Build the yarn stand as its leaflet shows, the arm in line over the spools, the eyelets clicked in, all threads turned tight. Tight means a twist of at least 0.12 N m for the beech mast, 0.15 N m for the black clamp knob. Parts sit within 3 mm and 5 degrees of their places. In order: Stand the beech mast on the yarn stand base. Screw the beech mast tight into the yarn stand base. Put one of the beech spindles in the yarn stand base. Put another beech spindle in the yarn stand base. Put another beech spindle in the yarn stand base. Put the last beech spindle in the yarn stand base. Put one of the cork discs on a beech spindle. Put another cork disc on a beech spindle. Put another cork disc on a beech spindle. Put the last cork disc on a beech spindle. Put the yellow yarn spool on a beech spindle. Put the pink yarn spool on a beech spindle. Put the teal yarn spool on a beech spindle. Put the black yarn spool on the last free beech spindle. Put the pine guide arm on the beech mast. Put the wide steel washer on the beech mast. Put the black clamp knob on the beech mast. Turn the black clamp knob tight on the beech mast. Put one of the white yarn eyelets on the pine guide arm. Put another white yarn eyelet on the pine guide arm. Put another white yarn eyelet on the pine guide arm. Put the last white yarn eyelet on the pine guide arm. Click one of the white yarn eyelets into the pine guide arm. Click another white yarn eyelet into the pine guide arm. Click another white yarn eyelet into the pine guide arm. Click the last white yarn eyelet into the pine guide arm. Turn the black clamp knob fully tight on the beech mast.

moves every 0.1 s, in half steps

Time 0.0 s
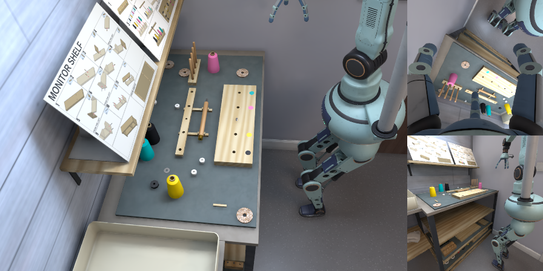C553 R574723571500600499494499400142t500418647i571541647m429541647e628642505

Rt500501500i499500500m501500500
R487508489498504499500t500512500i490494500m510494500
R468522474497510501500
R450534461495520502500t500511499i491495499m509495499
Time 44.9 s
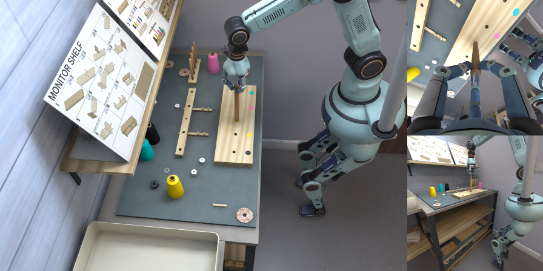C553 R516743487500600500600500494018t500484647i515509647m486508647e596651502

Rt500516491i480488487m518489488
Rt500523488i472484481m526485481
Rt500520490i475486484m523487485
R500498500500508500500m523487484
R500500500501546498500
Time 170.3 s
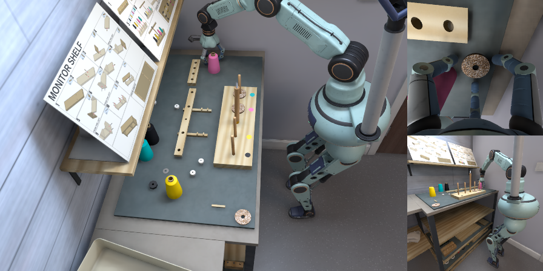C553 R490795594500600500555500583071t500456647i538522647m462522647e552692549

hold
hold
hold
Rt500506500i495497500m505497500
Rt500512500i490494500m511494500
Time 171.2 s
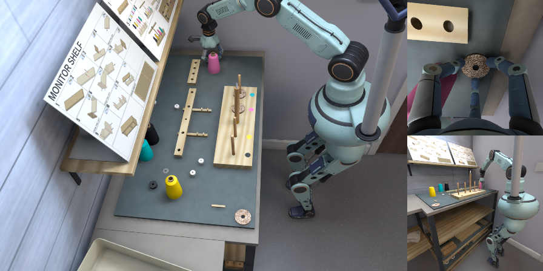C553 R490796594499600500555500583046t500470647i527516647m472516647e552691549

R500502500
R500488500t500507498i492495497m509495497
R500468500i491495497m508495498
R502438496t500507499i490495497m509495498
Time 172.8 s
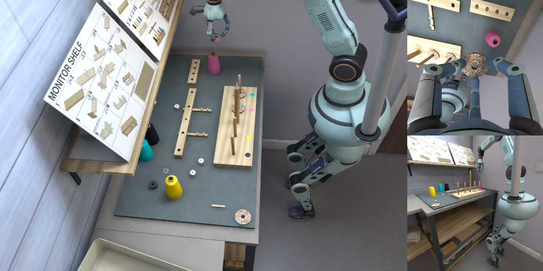C553 R499733557500600495544504590040t500473646i525514646m476514646e575657524

R515448405496492500500
R515454403496490498500
R516460401496488498500
R516466397496488500500
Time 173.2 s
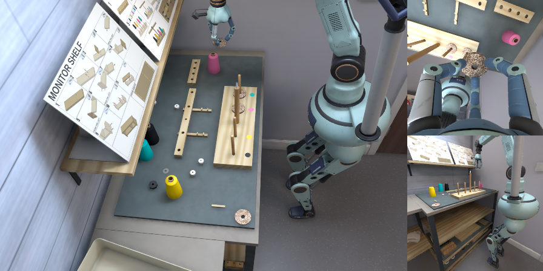C553 R502724535501600494537506593040t500473646i525514646m476514646e583650515

R517470395497490501500
R518476393497488501500
R517482395497488501500
R516488392497488501500
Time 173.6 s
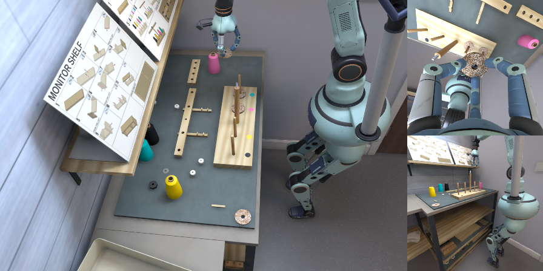C553 R507719511500600493529507596040t500473646i525514646m476514646e592647508

R518496393497486501500
R522506395500486500500
R523516398500486500500
R523528398502486501500
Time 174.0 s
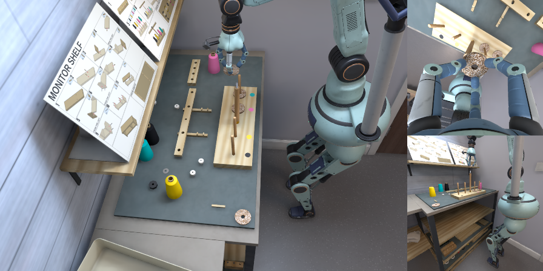C553 R512721488500600494518506598040t500473646i525514646m476514646e597645504

R524542405502486501500
R525562416502486501500
R525578434504488500500
R521594452504490500500
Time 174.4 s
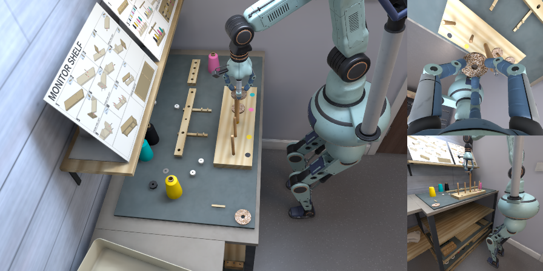C553 R518736471501600498508502600040t500473646i525514646m476514646e596645501

R515598474504494500500
R508584488
R504560495500498500500
R503532499
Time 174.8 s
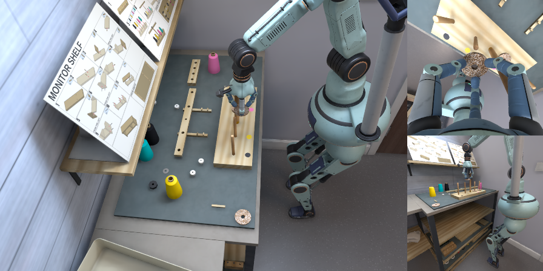C553 R519752469501600500506500600040t500473646i525514646m476514646e590647498

hold
hold
R499500502
hold
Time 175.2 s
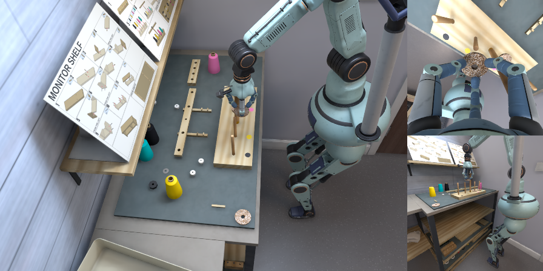C553 R519753469501600500506500600040t500473646i525514646m476514646e590648498

hold
R487504494
R476510491
R469512490
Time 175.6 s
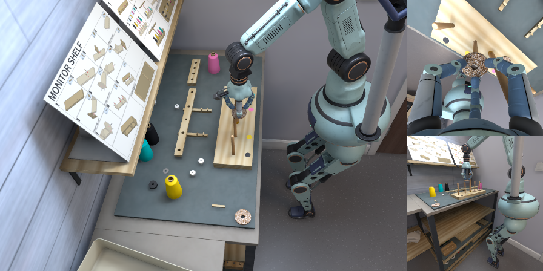C553 R516754468501600500506500600040t500473646i525514646m476514646e587649497

R471512491
R481512493
R493514497
R498512499
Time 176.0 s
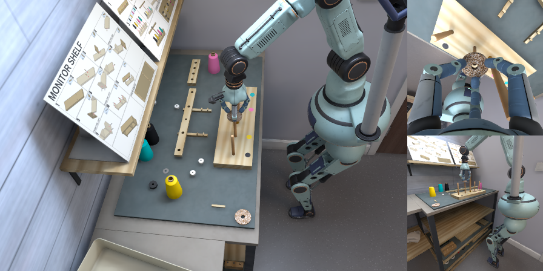C553 R513757466501600500506500600040t500473646i525514646m476514646e582651495

R500514500
R500516500
R500522500
R500542500
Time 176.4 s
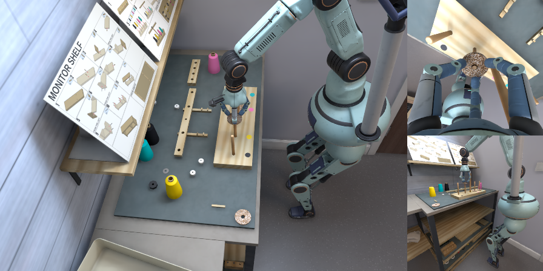C553 R513762466501600499506500600040t500473646i525514646m476514646e581652494

R500560500
R500572500
R502574501
R502572501
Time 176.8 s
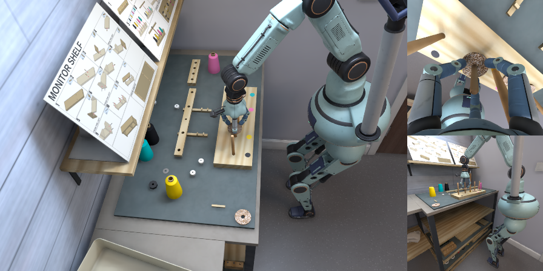C553 R513777467501600500506500600040t500473646i525514646m476514646e574656492

R501562498
R500544500
R500526500
hold
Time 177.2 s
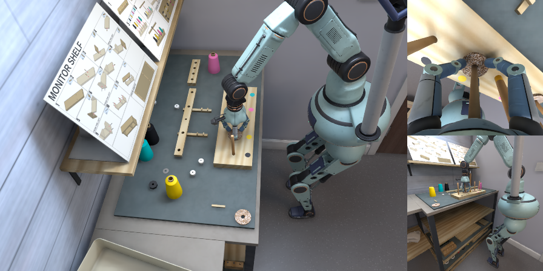C553 R513786466501600500506500600040t500473646i525514646m476514646e568660490

R500502500
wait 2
Rt500514494i481489491m518489491
R500500500t500503498i493496497m506496497
R500498500t500489500i507504500m492504500
R500494500t500485500i512507500m487508500
R500480500t500484501i514509501m485509501
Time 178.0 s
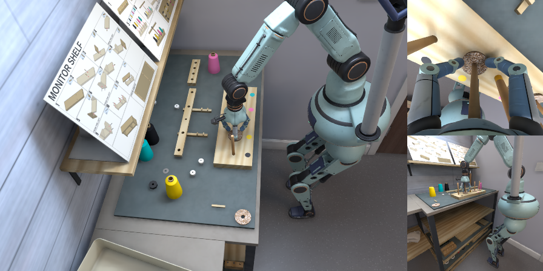C553 R513785466501600500506500600051t500465646i529516646m471516646e569660490

R498462499t500492501i509506501m491506501
R499436502i504502500m497502500
R499416502
R500404500
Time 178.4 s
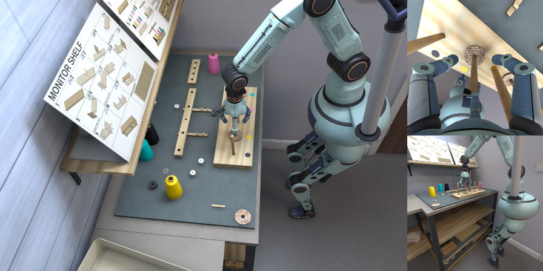C553 R513772467501600499506501600070t500457647i538522647m463521647e576655492

R500402500
R500420500
R500444500
R500472500
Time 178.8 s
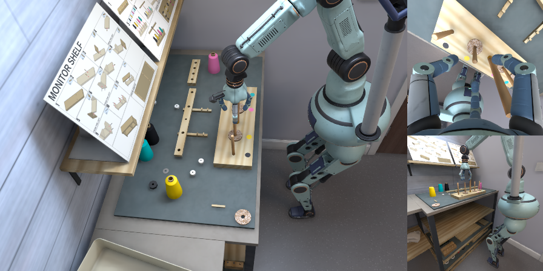C553 R513755467501600499506501600070t500457647i538521646m463521647e584650495

hold
hold
hold
hold
B500502500
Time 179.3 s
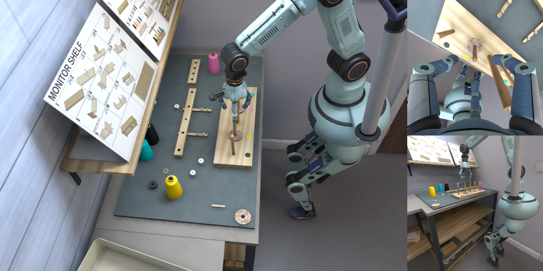C553 R513753467501600499506500600070t500457647i538521646m463521647e584650495

B500506500
B501510500
B501514500
B501518500
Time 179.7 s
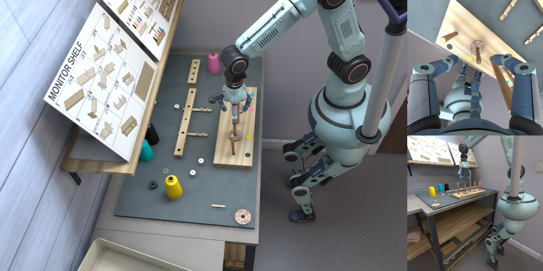C553 R512753463501600499506501600070t500457647i538521646m463521647e584650491

B502522500
B502526500
B502529500
B503530499
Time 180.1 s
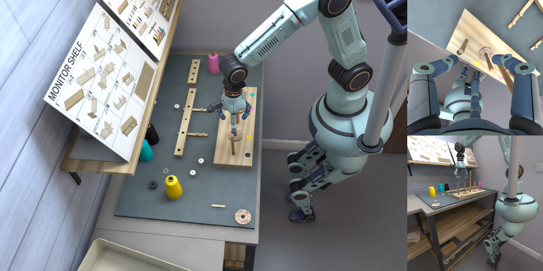C553 R511753452501600499506500600070t500457647i538521646m463521647e582650481

B503533499
B503535500
B503536500
B503537500
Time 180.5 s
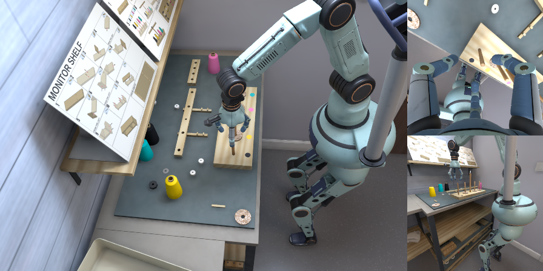C553 R508753436501600499506500600070t500457647i538521646m463521647e580650465

B503537500
B503537500
B503536499
B503536499
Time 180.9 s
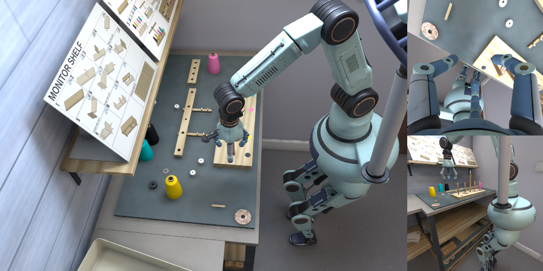C553 R506753420501600500506500600070t500457647i538521646m463521647e577650449

B503535500
B502533500
B502530500
B502527500
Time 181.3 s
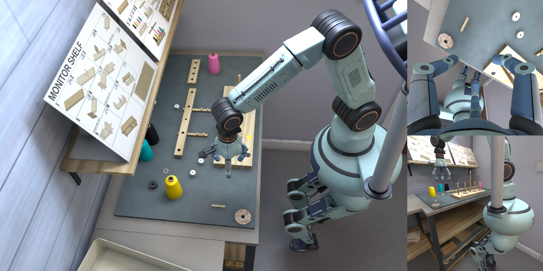C553 R504754406501600500506500600070t500457647i538521646m463521647e575650435

B502524500
B502520500
B502517500
B501513500
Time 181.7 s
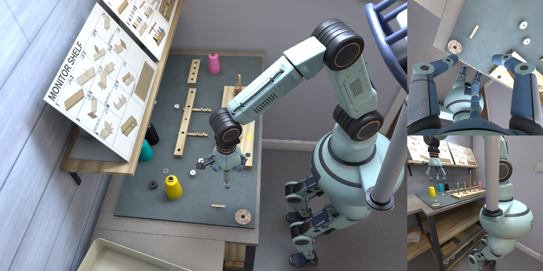C553 R503754397501600500506500600070t500457647i538521646m463521647e574650425

B500509500
B500505500
hold
hold
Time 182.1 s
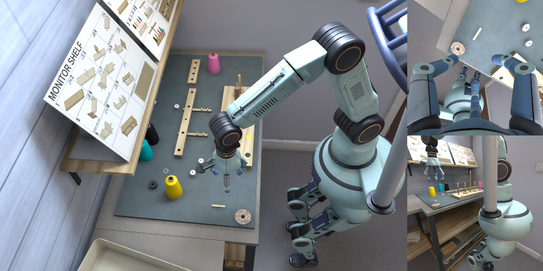C553 R502753394501600500506500600070t500457647i538521646m463521647e573650423

R488504479t500499500i500501500m499501500
R476510453499502502500
R463514429498504504500
R457514415496508505500
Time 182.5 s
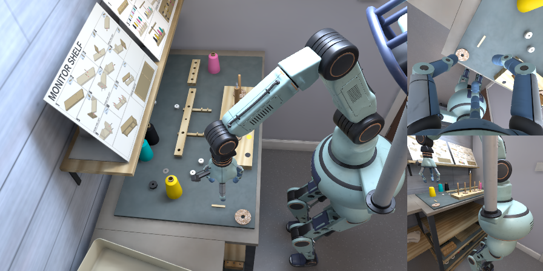C553 R498755385500600499508501600071t500456647i537522646m462522647e568653418

R457516410495510506500
R457516410495510506500
R456516412494510508500
R453516413491512509500
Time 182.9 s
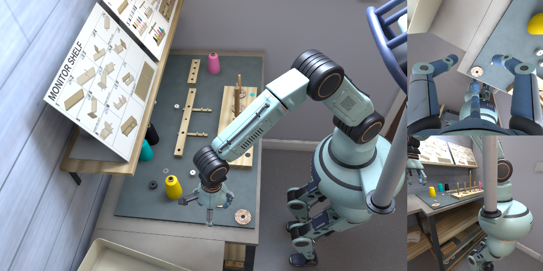C553 R488759365495600496515505599071t500456647i537522646m462522647e559661409

R454518411491514509500
R456518412492512507500
R456518412492510507500
R455518409489510508500
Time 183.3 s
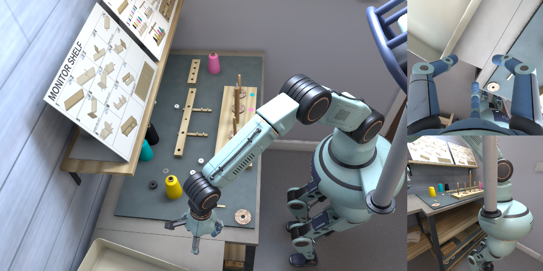C553 R479762348490599492523510597071t500456647i537522646m462522647e551672398

R456518412489510508500
R455516414491510509500
R457518415490510511500
R460518417490510511500
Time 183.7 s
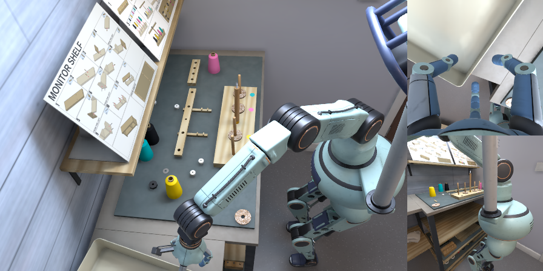C553 R468767325483597486530519593071t500456647i537522646m462522647e546686387

R468516433491508509500
R479514456492504507500
R490508480
R496502494
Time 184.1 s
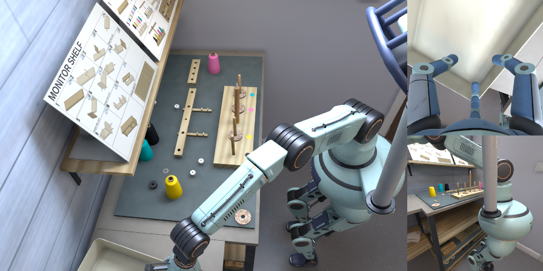C553 R463770315478596482533525591071t500456647i537522646m462522647e543696381

hold
hold
R500520500
R500542500
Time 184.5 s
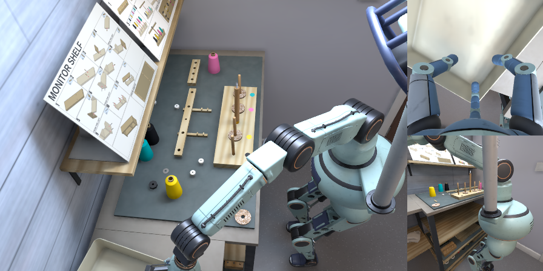C553 R463773315478596482533525591071t500456647i537522646m462522647e543696381

R499546502
R501540503
R503528508
R505516513
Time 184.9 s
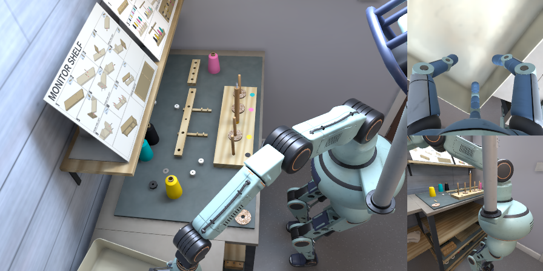C553 R463780316477596482533525591071t500456647i537522646m462522647e542698381

R507508517
R507504521
R502498528500498500500
R501500534500494500500
